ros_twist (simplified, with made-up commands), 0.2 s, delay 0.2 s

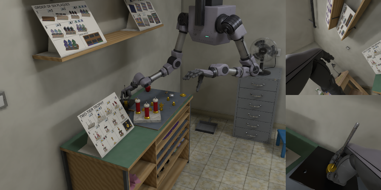R 531 -371 114, 24 20 -95, 60 -80 -1, 22, tips 14 25 124, 22 62 126, 5 62 126, -12 43 56, -28 40 51. L 420 286 427, 76 4 -65, -65 20 -73, 96, tips 15 12 123, 26 -105 124, 5 -106 125, -16 -106 122, -40 -102 103. Base. Camera 1421 1389 975, -48 -79 -38, -85 53 -4

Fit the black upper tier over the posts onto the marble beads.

right_twist: {linear: {x: -0.003, y: 0.006, z: 0.122}, angular: {x: -0.02, y: -0.05, z: 0.72}}
right_gripper: {position: 0.007}
right_thumb: {thumb_x: 0.000, thumb_y: 0.000, thumb_z: 0.000}
right_index: {index_x: 0.000, index_y: 0.000, index_z: 0.000}
right_middle: {middle_x: 0.000, middle_y: 0.000, middle_z: 0.000}
right_ring: {ring_x: 0.000, ring_y: 0.000, ring_z: 0.000}
right_little: {little_x: 0.000, little_y: 0.000, little_z: 0.000}
left_twist: {linear: {x: 0.000, y: 0.000, z: 0.000}, angular: {x: 0.00, y: 0.00, z: 0.00}}
left_gripper: {position: 0.096}
left_thumb: {thumb_x: 0.000, thumb_y: 0.000, thumb_z: 0.000}
left_index: {index_x: 0.000, index_y: 0.000, index_z: 0.000}
left_middle: {middle_x: 0.000, middle_y: 0.000, middle_z: 0.000}
left_ring: {ring_x: 0.000, ring_y: 0.000, ring_z: 0.000}
left_little: {little_x: 0.000, little_y: 0.000, little_z: 0.000}
cmd_vel: {linear: {x: 0.000, y: 0.000}, angular: {z: 0.00}}
